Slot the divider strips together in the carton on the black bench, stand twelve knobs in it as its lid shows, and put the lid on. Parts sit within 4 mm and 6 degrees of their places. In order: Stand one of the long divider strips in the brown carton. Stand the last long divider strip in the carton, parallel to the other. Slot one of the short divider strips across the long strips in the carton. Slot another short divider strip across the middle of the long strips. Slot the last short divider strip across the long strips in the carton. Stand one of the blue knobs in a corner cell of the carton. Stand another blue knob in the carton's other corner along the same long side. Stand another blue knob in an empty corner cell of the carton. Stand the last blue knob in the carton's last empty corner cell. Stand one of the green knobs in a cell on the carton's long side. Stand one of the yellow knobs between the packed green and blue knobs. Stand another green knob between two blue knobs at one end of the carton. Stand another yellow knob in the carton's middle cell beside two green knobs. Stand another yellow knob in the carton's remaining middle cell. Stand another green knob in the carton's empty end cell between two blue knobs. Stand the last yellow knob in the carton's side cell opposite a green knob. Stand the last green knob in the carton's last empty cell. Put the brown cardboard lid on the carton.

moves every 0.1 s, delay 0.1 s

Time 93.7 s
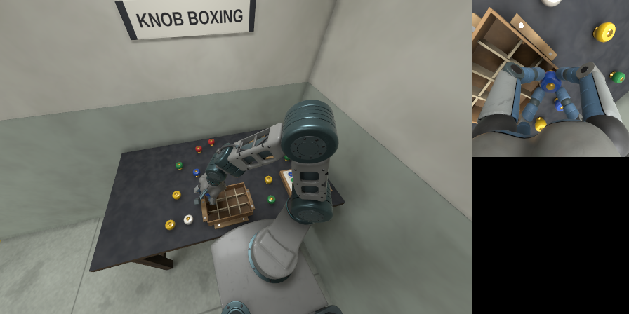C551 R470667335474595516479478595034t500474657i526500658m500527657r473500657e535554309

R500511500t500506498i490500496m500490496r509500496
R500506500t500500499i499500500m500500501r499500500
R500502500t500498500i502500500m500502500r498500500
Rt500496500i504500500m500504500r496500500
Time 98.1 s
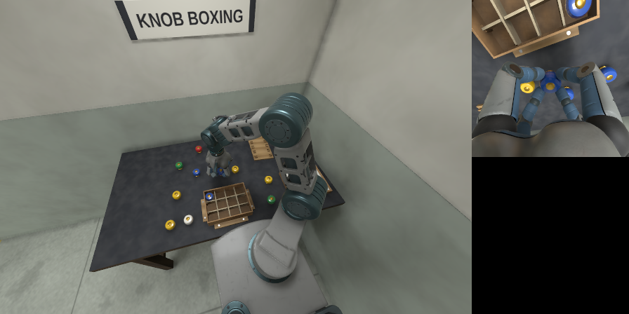C551 R483663361503599510439494579034t500473657i526500657m500527658r473500658e529556321

R532500472508517498500
R531502472509517497500
R529506474508517497500
R525510477507515498500
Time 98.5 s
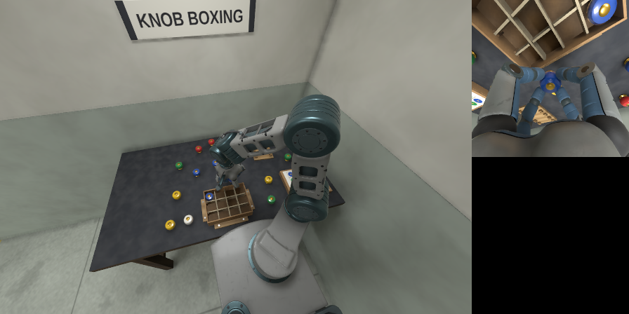C551 R497662350510597521460484590034t500474656i526500657m500527658r473500657e538552311

R518510484505511498500
R508505493
R501502499500502499500
hold
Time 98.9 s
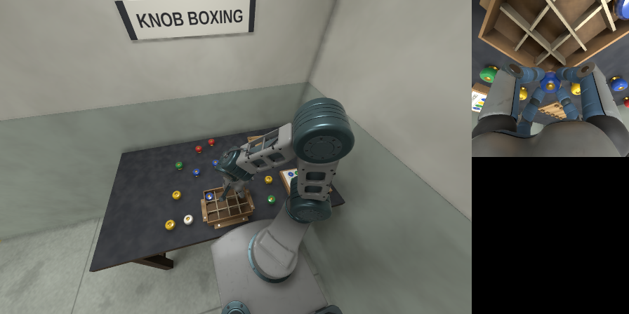C551 R504665343516595527474478594034t500474656i526500657m500527658r473500657e540552307

hold
R499507499
R499515499500499500500
R500517499
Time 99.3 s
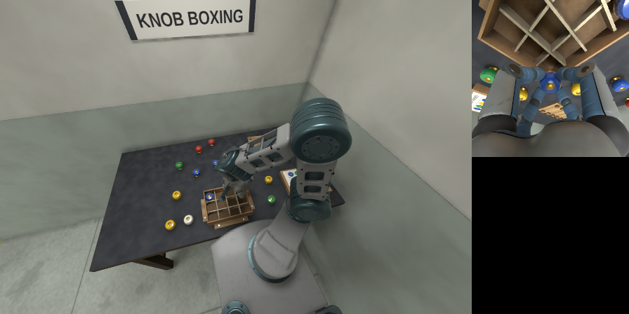C551 R504666343516595526475478594034t500474656i526500657m500527658r473500657e538552308

R500514500t500508497i487500494m500486494r514500494e492506500
R501508500t500503499i495500498m500495498r505500498e496505499
R500504500t500499500i501500500m500501500r499500500
Rt500497500i503500500m500503500r497500500
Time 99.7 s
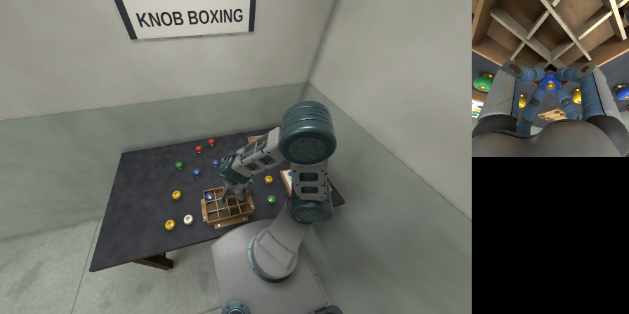C551 R504672343516595526474478594035t500473657i527500657m500527658r473500658e534554308

Rt500496500i504500500m500504500r496500500
hold
Ri503500500m500503500r497500500
hold
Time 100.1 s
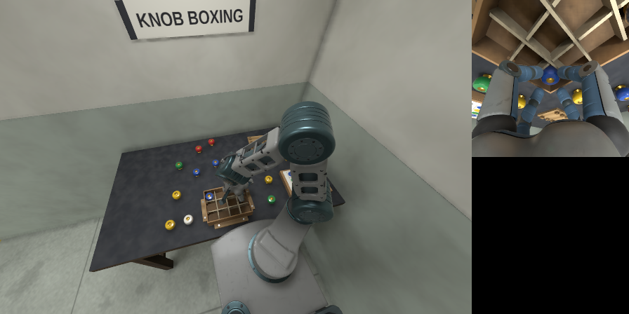C551 R504672343516595526474478594043t500469657i531500657m500531658r469500658e534554309

R500496500t500495501i505500500m500505500r495500500
R500490500
R496483506499500501500
R488478516497500502500
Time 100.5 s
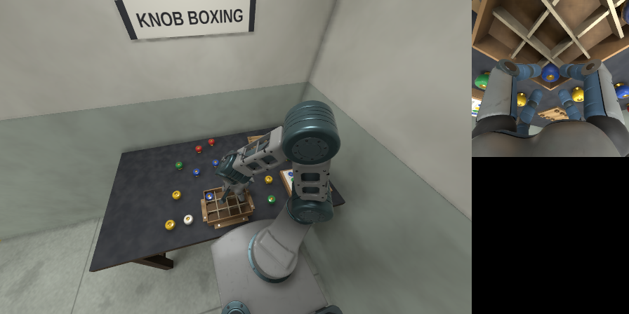C551 R504670343516595526474478594052t500465658i535500657m500536658r464500658e535553308

R479480527495500503500
R472487535494500503500
R469495540494500503500
R468499541493500504500
